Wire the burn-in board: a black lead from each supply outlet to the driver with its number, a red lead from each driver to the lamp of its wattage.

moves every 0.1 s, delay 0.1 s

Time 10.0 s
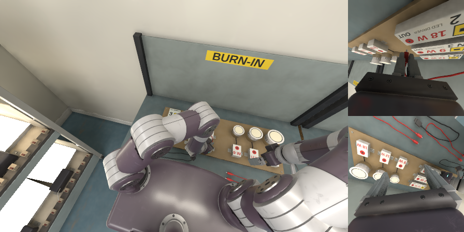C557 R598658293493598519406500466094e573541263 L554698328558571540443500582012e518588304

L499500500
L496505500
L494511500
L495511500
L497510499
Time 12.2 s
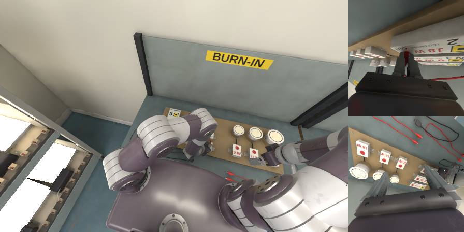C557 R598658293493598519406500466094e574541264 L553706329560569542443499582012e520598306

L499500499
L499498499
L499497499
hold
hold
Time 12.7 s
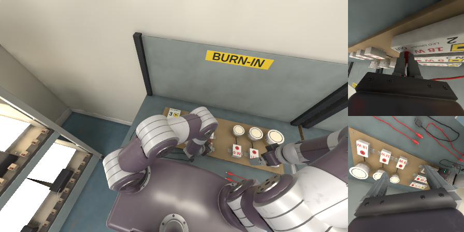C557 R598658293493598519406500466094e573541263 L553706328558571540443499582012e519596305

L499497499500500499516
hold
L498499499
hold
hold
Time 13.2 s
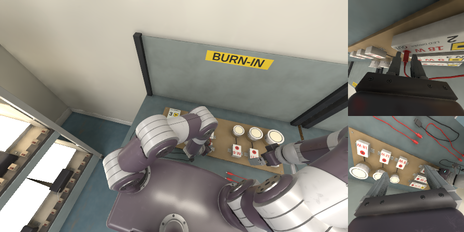C557 R598658293493598519406500466094e573541263 L553706329558571540443500582028e519596305

hold
L495493497
L488482494500500501500
L478475498496500506500
L469475509491500513500
L459480514488499518500
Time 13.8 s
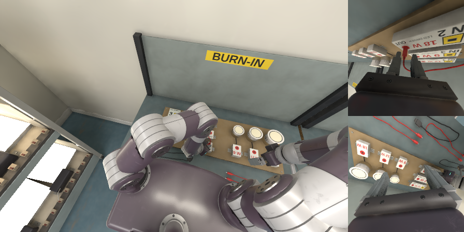C557 R598658293493598519406500466094e573541263 L548699327556574538443500582028e516587306

L449489509486499521500
L442495501485500522500
L438498493485500522500
L437499489485498521500
L436500487485495521500
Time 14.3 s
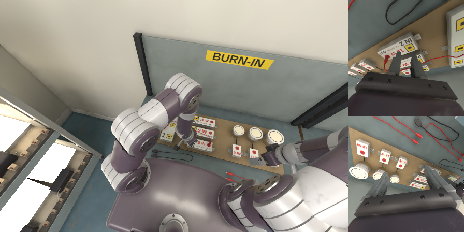C557 R598658293493598519406500466094e573541263 L521693330524596516443500582028e502569315

L444500487487494518500
L455499490489494515500
Re499500500 L462499493490494513500e487501508
L462498494490493513500
L454499493487492515500
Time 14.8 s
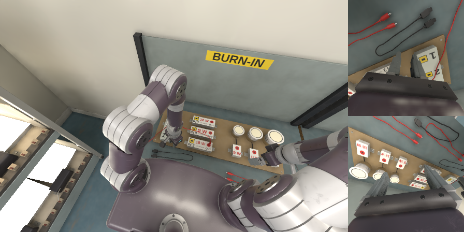C557 R598659293493598519406500466094e573542263 L492694324491599492434501575028e491567323

L446499492486491516500
L441498494489489512500
L438498496493488508500
L436499497496488504500
L436501498499488502500
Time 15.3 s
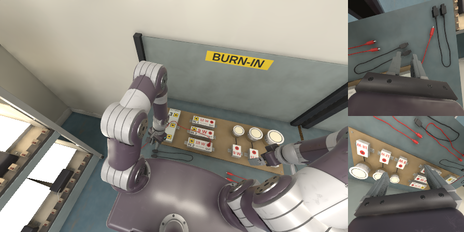C557 R598659293493598519406500466094e573542263 L461693321477592469421501561028e470571333

R499499499 L441505499500489502500
L449510499501490502500
L466518499501493501500
L484521500500497501500
L494513500500499502500
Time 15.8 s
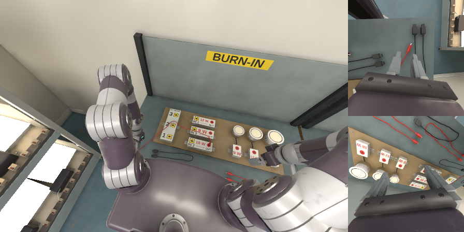C557 R598659293493598519406500466094e574542263 L437699321483592466411501546028e448578335

L498504500
hold
hold
L497508496495504503500
L495517493490508507500
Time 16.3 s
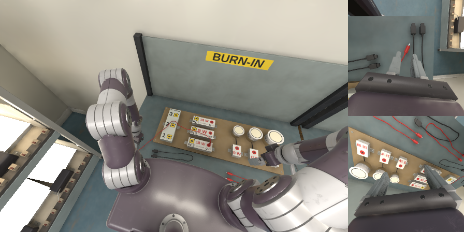C557 R598659293493598519406500466094e573542263 L436702321482592465411499546028e448580335

L495520493488510509500
L495518494488510509500
L495516494488510509500
L495515495489510508500
L497516496491507506500
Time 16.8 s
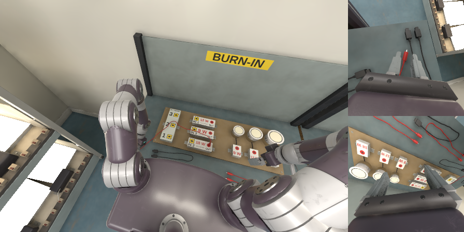C557 R598659293493598519406500466094e573542263 L433712317459577450422499563028e458601342

L498516497495504504500
L499512499498503502500
L499507499
L500503499
hold
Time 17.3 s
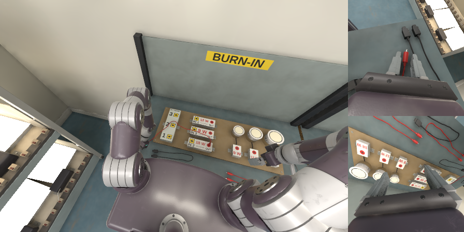C557 R598659293493598519406500466094e573542263 L432719317452570447426500567028e460609343

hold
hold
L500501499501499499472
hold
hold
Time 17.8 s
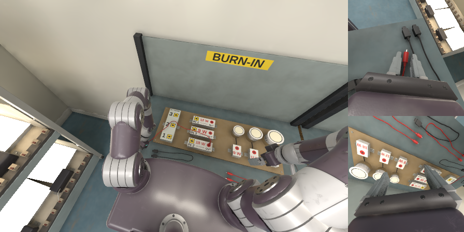C557 R598659293493598519406500466094e573542263 L432719317453571447426500567013e460609343

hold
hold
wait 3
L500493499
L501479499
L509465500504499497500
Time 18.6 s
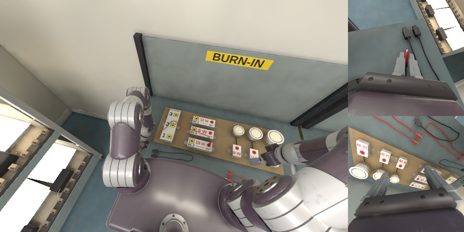C557 R598659293493598519406500466094e573542263 L433715316453571448426500567013e460605343

L521456502509496492500
L534455503514494488500
L546460505516493486500
L555467506517492485500
L560476508517492486500
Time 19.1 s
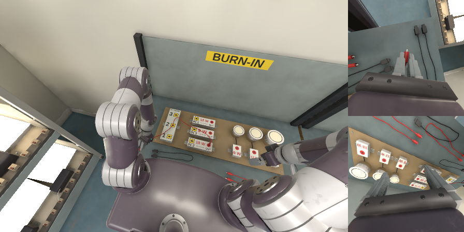C557 R598659293493598519406500466094e573542263 L450695319470588464421498561012e465578335

L563482510518493486500
L564487511518493486500
L565490513518493486500
Re501500500 L564493516518494487500e528491476
L560495517517494489500
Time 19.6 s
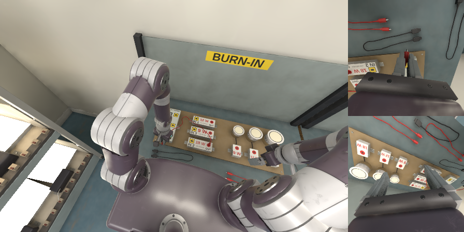C557 R598659293493598519406500466094e573541263 L488686327497600498413499549012e484560318

L553496515516494490500
L549496514515495493500
L555494518516495493500
L560492520518494491500e532505480
L560490517519494491500e533508478
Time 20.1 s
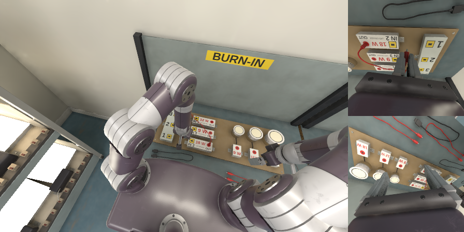C557 R598658293493598519406500466094e573541263 L518684336511595528408499539012e501560310

L557489513519495492500e530509477
L556488506519495492500
L555486496520494492500
L549485489519494493500
L540487486516495494500
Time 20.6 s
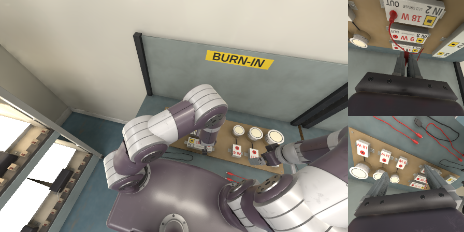C557 R598658293493598519406500466094e573541263 L547677337517578561404499528012e518566294

L525491489511498496500
L509496495
L501499499
hold
L499499500
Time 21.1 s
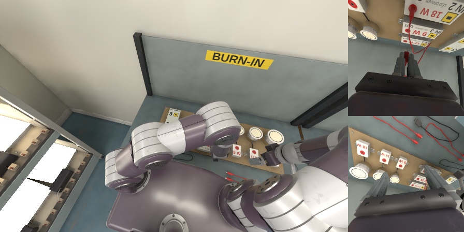C557 R598658293493598519406500466094e573541263 L554675335518571568403500526012e522569289

Le493504497
hold
hold
hold
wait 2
L498500500
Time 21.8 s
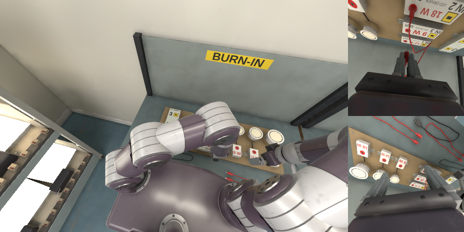C557 R598658293493598519406500466094e573541263 L554675335518571568403500526012e522569289

L498500501
hold
hold
hold
B500498500
B500492500
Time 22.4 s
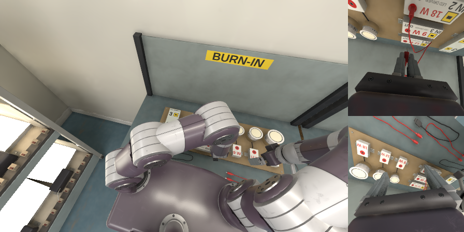C557 R598658293493598519406500466094e573541263 L554675335518571568404500526012e522569289

B500484500
B500475500
B500467500
B499460500
B499454500
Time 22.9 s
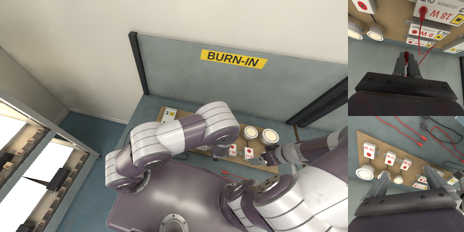C557 R598658293493598519406500466094e576541262 L554675335519571568404500526012e525569288

B500448500
B500444499
B499440499
B499439500
B500437500
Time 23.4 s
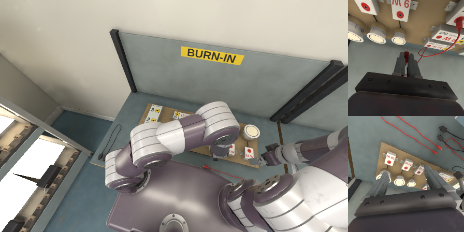C557 R598658293493598519406500466094e577541262 L554676335518571568403500526012e525569288

B500437500
B499438500
B499440500
B500444500
B500449500
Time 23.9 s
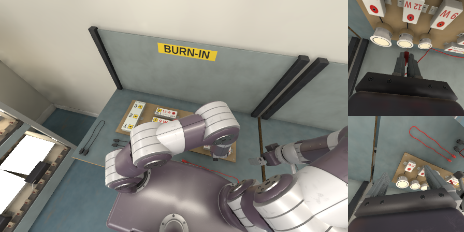C557 R597658293493598519406500466094e575541263 L554676335518571568403500526012e524569289

B499454500
B499461499
B500468499
B500476500
B500484500
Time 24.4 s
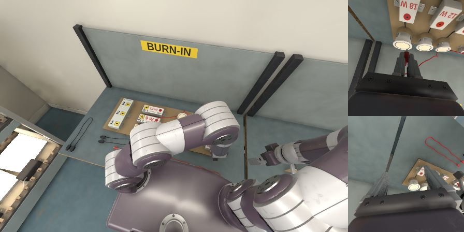C557 R597658294493598519406500466094e571541264 L553675336518571568403500526012e520569290

B500492500
hold
hold
hold
hold
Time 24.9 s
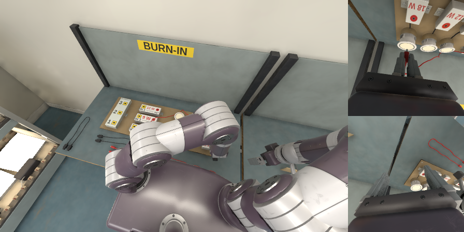C557 R598658293493598519406500466094e573541263 L554675335518571568403500526012e522569289

hold
hold
hold
hold
L496513502
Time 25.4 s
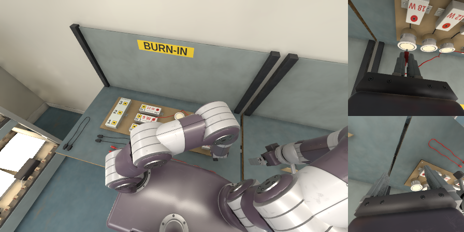C557 R598658293493598519406500466094e573541263 L554676335518571568403500526012e522569289

L495528503
L495538502
L495541499
L496537497
L497528497
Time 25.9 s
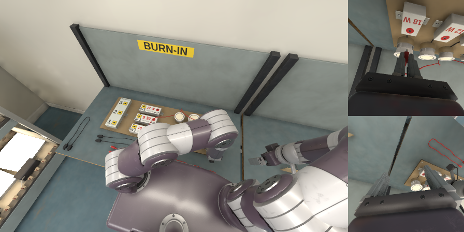C557 R598658293493598519406500466094e573541263 L552693336518571569403499526012e527586292

L498514498
hold
hold
L499499500
hold
hold
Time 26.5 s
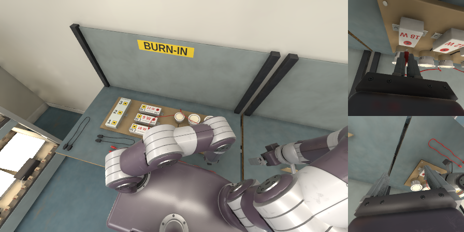C557 R598658293493598519406500466094e573541263 L552699336518571568403500526012e528590292

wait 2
L499504499
L499508500
L500509500
L499508500
L499507499
